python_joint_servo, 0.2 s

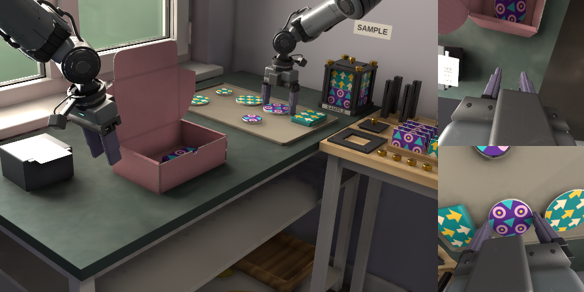R joints -13 28 20 69 -55 -51 -58, 270 -520 768, 0 0 -100, 100 1 0, 89. L joints 12 64 -71 119 -37 -34 23, 192 222 871, 1 -26 -97, -100 -1 0, 40. Torso joints 682. Base. Camera -605 844 1330, 58 -71 -40, -76 -64 4
right.servo_j([-0.225, 0.495, 0.343, 1.199, -0.957, -0.893, -1.012])
right.gripper.move(0.089)
left.servo_j([0.217, 1.125, -1.244, 2.078, -0.649, -0.597, 0.409])
left.gripper.move(0.040)
torso.move(0.682)
base.move(0.000, 0.000, 0.000)

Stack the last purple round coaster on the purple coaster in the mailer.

right.servo_j([-0.249, 0.489, 0.392, 1.284, -1.054, -0.935, -0.935])
right.gripper.move(0.084)
